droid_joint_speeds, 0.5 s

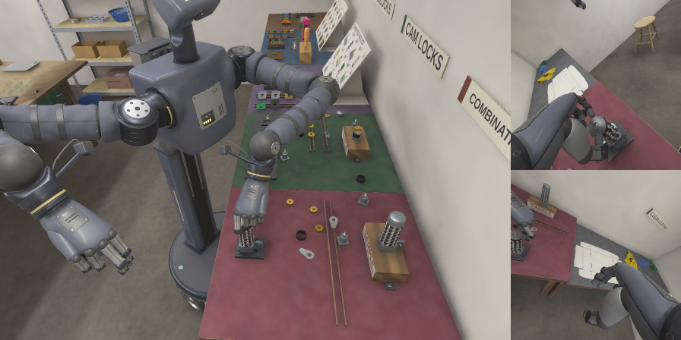R joints 63 124 -52 118 115 -60 -7, 330 -500 273, 0 0 -100, 100 10 0, 48, tips 15 15 124, 24 79 126, 6 79 125, -10 40 66, -21 39 59. L joints 87 2 -92 96 74 -53 30, 403 -206 116, -8 -3 -100, -33 94 0, 21, tips 17 -21 107, 17 -70 108, 6 -45 63, -11 -43 56, -22 -41 51. Torso joints 686. Camera 754 -576 753, -47 58 -66, 80 60 -5

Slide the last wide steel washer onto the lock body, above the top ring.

[0.00, 0.00, 0.00, 0.00, 0.00, 0.00, 0.00, 0.49, 0.000, 0.000, 0.000, 0.000, 0.000, 0.000, 0.000, 0.000, 0.000, 0.000, 0.000, 0.000, 0.000, 0.000, 0.000, -0.01, 0.00, -0.01, -0.01, -0.01, 0.01, 0.00, 0.94, -0.001, 0.009, 0.004, -0.002, -0.008, 0.003, 0.000, 0.000, 0.000, 0.000, 0.000, 0.000, 0.000, 0.000, 0.000, 0.000]
